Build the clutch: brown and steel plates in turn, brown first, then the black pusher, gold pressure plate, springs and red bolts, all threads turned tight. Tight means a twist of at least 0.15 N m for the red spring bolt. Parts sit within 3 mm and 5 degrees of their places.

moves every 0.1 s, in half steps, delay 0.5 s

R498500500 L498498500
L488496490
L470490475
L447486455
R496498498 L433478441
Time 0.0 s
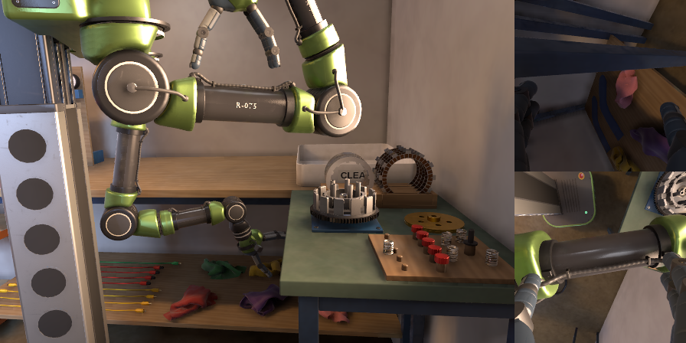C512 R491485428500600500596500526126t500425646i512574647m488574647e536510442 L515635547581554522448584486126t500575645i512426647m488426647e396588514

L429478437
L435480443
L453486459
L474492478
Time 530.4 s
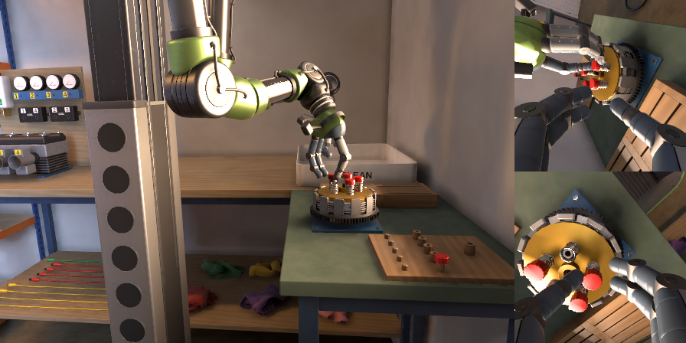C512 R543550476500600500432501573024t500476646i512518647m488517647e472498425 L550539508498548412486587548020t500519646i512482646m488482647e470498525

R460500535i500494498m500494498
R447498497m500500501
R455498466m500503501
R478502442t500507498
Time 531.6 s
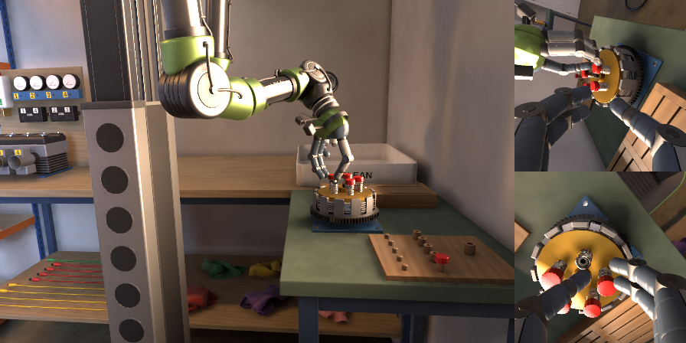C512 R544549473500600500432500573023t500482644i512518646m488525648e472498424 L549538508498548412486587548020t500519646i512482646m488482647e470498526

R455500466m500503501
R478502442t500507498
R509500444t500511498
R542498468
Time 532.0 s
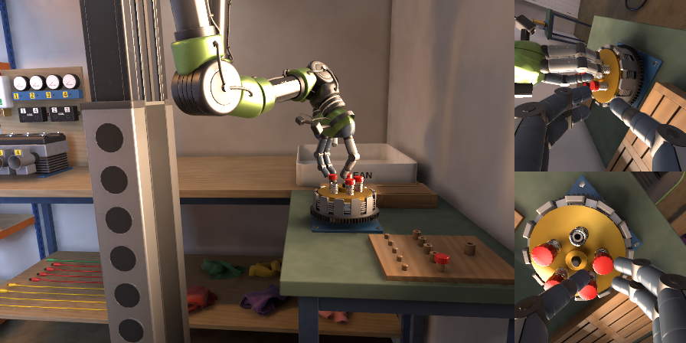C512 R549550478500600500432500573023t500481645i512523647m488519647e477497430 L549539508498548412486587548020t500519646i512482646m488482647e470498526

R555500501t500501500
R543500533m500493498
R517500552m500486497
R487498554t500499500m500485497
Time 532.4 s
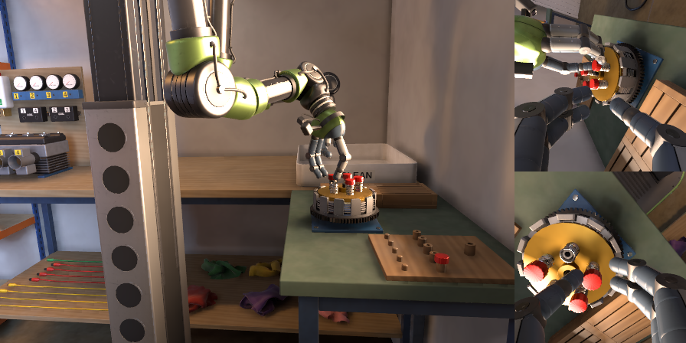C512 R543550478501600500432501573027t500473647i512518647m488518647e472498425 L550539508498548412486587548020t500519646i512482646m488482647e470498525

R460500535m500494499
R447500497m500500501
R455498465m500503501
R478502442t500507499
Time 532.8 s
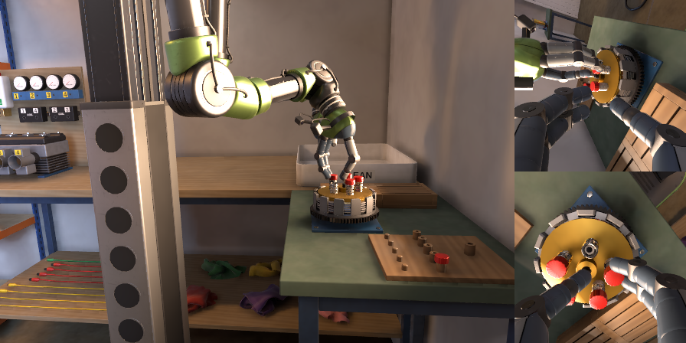C512 R548550474499600499432500573026t500481645i512520647m488528649e475498427 L549538508498548412486587548020t500519646i512482646m488482647e470498526

R507502445t500511498
R522500481
R520500518t500501500
R514500528t500499500m500495499
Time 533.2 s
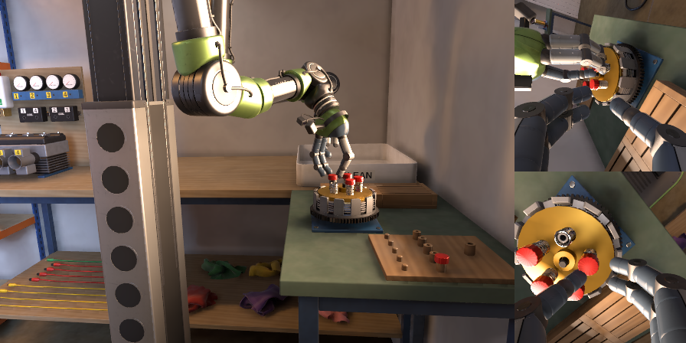C512 R546549481501600500432501573023t500477646i512519647m488516646e475498429 L550539508498548412486587548020t500519646i512482646m488482647e470498526

Rm500495498
Rm500498499
R496498501
hold
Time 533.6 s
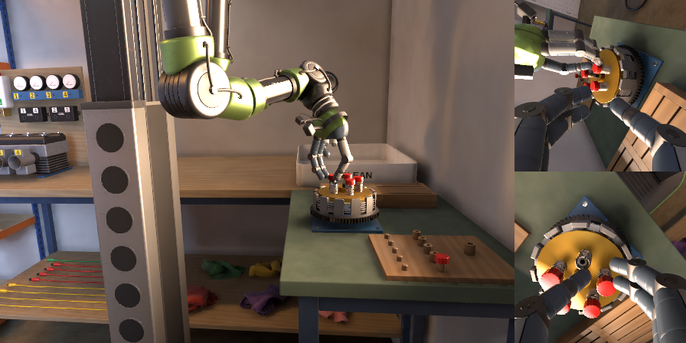C512 R544550473500600500432500573022t500482645i512518647m488523648e472498424 L549538508498548412486587548020t500519646i512482646m488482647e470498526

R494498503
R488500518
R480500531
R471500512
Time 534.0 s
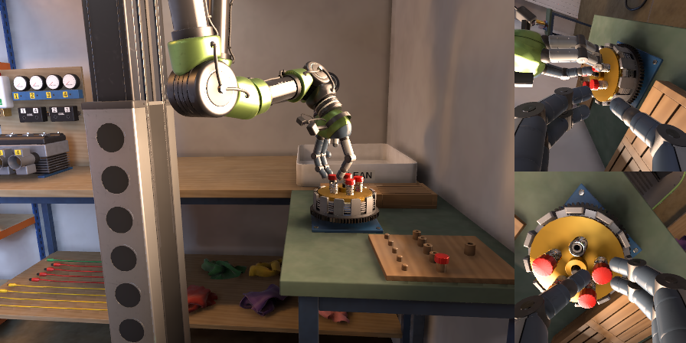C512 R546550477500600500432500573020t500481645i512518647m488518646e474498427 L550539508498548412486587548020t500519646i512482646m488482647e470498526

R469500482
R488502455t500511498
R516500450t500512497
R545498470
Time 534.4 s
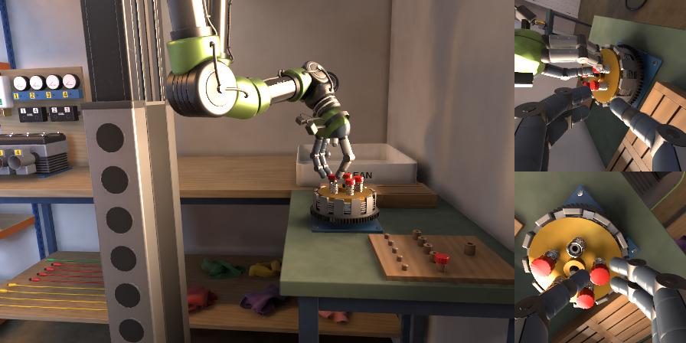C512 R545550477500600500432500573020t500481646i512518647m488518646e475498427 L549539508498548412486587548020t500519646i512482646m488482647e470498526

R554500499t500501500
R540500531t500498501
R515502551t500497501m500487498
R487498554m500485497
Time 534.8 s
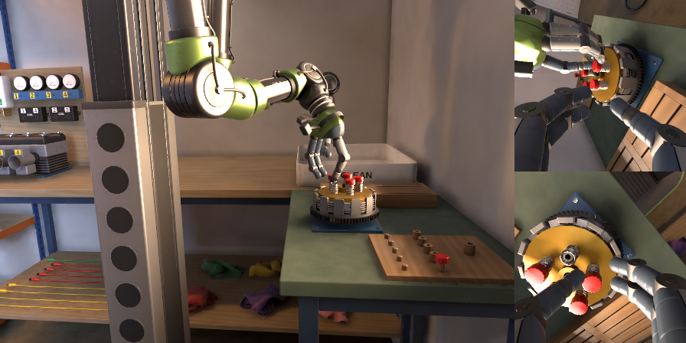C512 R542550476501600500432501573023t500477646i512518647m488518646e472498425 L550539508498548412486587548020t500519646i512482646m488482647e470498525

R462500537m500494499
R449500499m500499500
R455500466m500502501
R478502442t500507499
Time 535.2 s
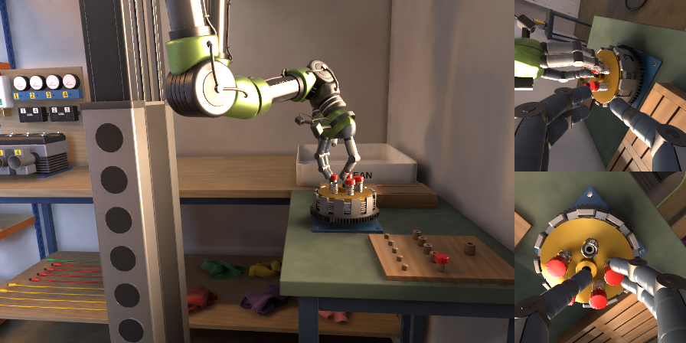C512 R548550474499600499432500573024t500482645i512520647m488529648e475498427 L549538508498548412486587548020t500519646i512482646m488482647e470498526

R506502441t500510498m500502500
R540498469t500507498
R554500499t500501500
R543502533t500499500m500493498
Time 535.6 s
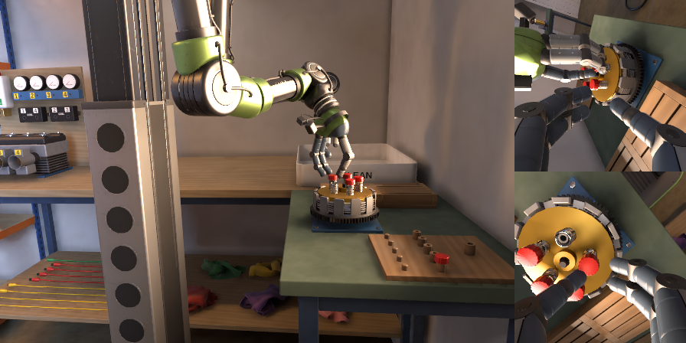C512 R545549481501600500432501573026t500475647i512519647m488516646e475498429 L550539508498548412486587548020t500519646i512482646m488482647e470498526

R517500552m500486497
R487498554m500484497
R470496548i500503501m500488497
R454502504m500498500
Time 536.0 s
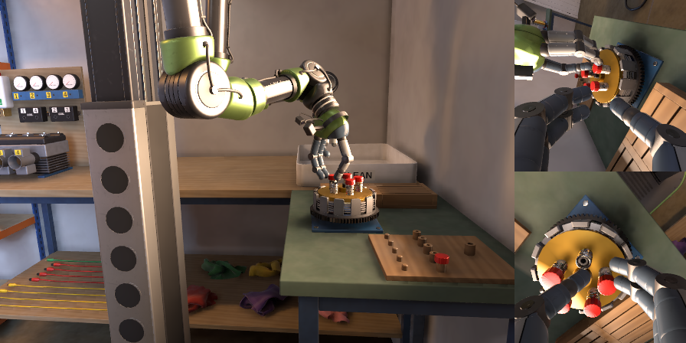C512 R545549473500600500432500573023t500482645i512518647m488525648e472498424 L549538508498548412486587548020t500519646i512482646m488482647e470498525

R458500473m500503501
R481502466t500508499
R507502477t500510498
R521500493t500509498i500499500
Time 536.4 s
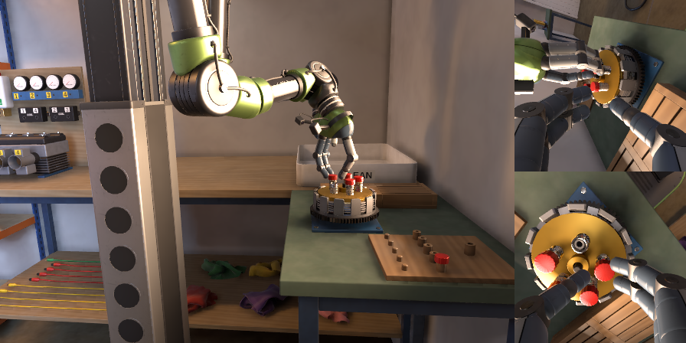C512 R547549478500600500432500573021t500481645i512519647m488519646e477497429 L549538507498548412486587548020t500519646i512482646m488482647e470498526

R518500500t500507498
hold
hold
Rt500501500
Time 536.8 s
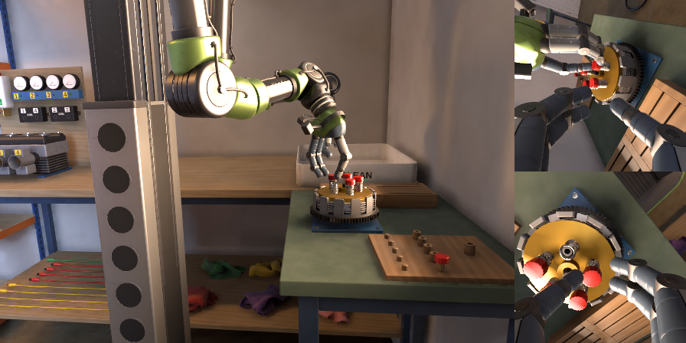C512 R543550478501600499432501573026t500475647i512519647m488517646e473498426 L550539509498548412486587548020t500519646i512482646m488482647e470498526

R496494499t500497500i500504500m500504500
R496472499t500491500i500507500m500507500
R499454494500498500500t500490500
R512458466502494502500t500493501
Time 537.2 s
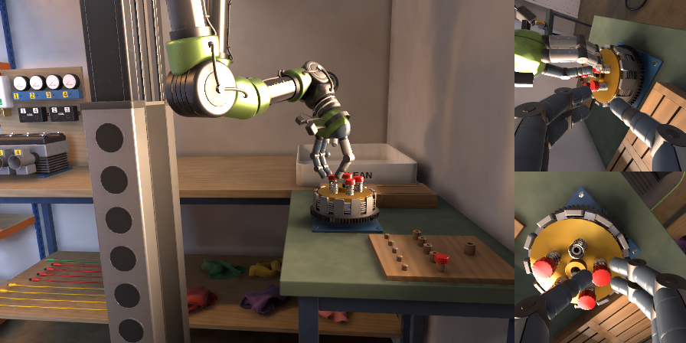C512 R546550477500600500432500573018t500483645i512518647m488518647e474498427 L549539508498548412486587548020t500519646i512482646m488482647e470498526

R523478432502488502500
R535498399502484502500
R539508384502480500500
R541514378502476500500
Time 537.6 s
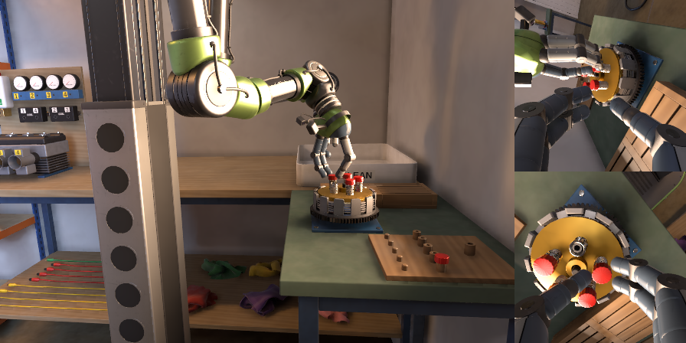C512 R546549477500600500432500573023t500481645i512521647m488521647e474498427 L549539508498548412486587548020t500519646i512482646m488482647e470498526

R541520378502474500500
R543526379500474498500
R543532381500476498500
R546536385500478498500
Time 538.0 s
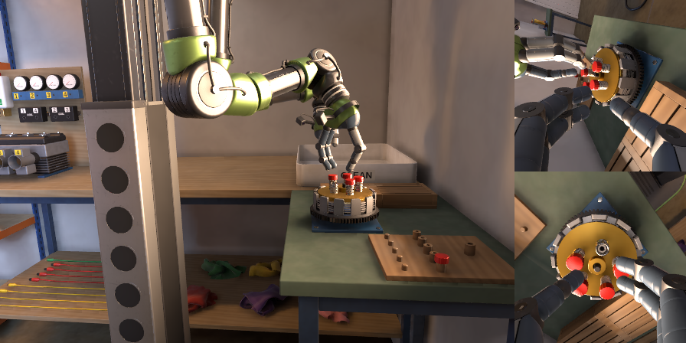C512 R550543468499600501428499569034t500474646i512525647m488525647e472498423 L550539508498548412486587548020t500519646i512482646m488482647e470498526

R546540385498478498500
R546544385498480496500
R546544385498482496500
R546544385498484496500
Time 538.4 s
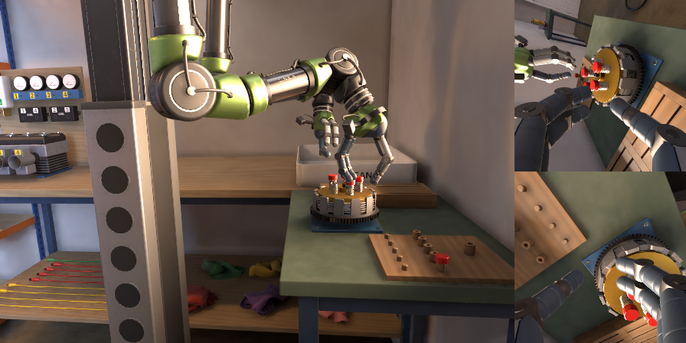C512 R557547446498600503418497558034t500474646i512525647m488525647e466498419 L549539508498548412486587548020t500519646i512482646m488482647e470498526

R546542389498486496500
R543540394496488497500
R538534406496490499500
R524522438
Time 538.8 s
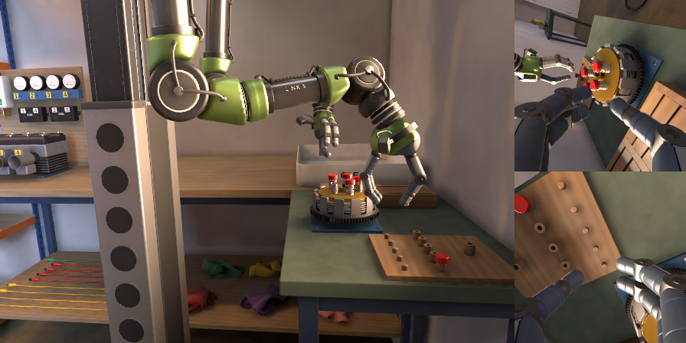C512 R566554426498600502411497546034t500474646i512525647m488525647e466498419 L550539508498548412486587548020t500519646i512482646m488482647e470498526

R510510470
R501502494500498498500
hold
hold
